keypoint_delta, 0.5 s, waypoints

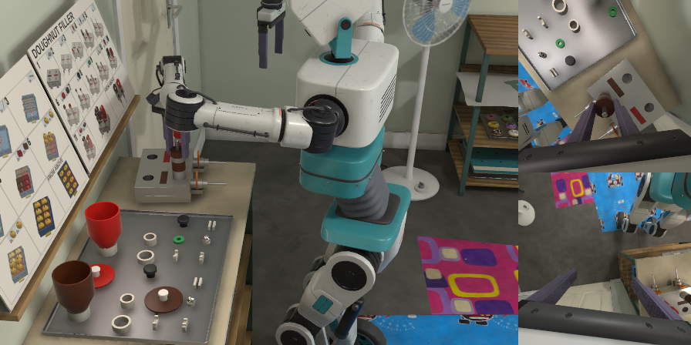R 44 830 2086, 0 100 0, -37 0 -93, 128. L -229 976 1726, 0 100 0, -88 0 48, 42. Base. Camera 1128, 0 52 85, 100 -1 0

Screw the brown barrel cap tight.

R500500500 L500500502485499498517499500 B500500500
